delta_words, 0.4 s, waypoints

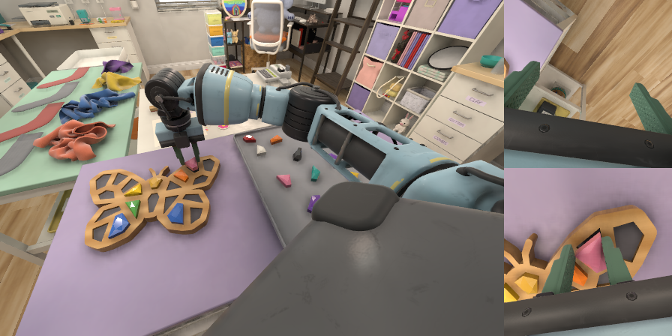R -186 384 411, 0 100 1, 95 0 30, 34. L -433 145 -108, 0 100 0, -73 0 -68, 110. Base. Head -43 46. Camera 431, 0 72 70, 100 0 0

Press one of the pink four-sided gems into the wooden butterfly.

R right 2 down 9 away 2 tipaway 0 close 8 L right 0 B500500500 E500500
